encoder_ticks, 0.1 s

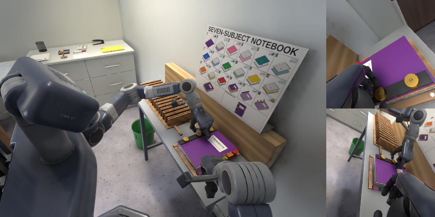R joints 53 84 -43 113 104 -98 0, 368 -147 115, 0 0 -100, 46 89 0, 19, tips 17 24 106, 17 70 108, 6 44 74, -10 41 66, -21 39 60. L joints 33 91 -72 75 109 -79 -38, 525 73 42, 0 1 -100, -15 99 1, 20, tips 18 -22 106, 17 -71 108, 6 -44 68, -10 -40 60, -21 -39 54. Torso joints 340. Base. Camera 133 -320 594, 37 71 -60, 88 -47 -1
2650,3000,1558,3334,3233,929,2053,19,17,24,106,17,70,108,6,44,74,-10,41,66,-21,39,60,2425,3082,1232,2906,3283,1149,1616,20,18,-22,106,17,-71,108,6,-44,68,-10,-40,60,-21,-39,54,340,0,0,2048

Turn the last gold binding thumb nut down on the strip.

2650,3001,1558,3333,3233,929,2053,18,17,24,106,17,71,108,6,44,74,-10,41,66,-21,39,60,2489,3126,1180,3046,3173,1285,1961,19,17,-23,106,17,-70,108,6,-43,73,-10,-41,64,-22,-39,56,340,0,0,2048
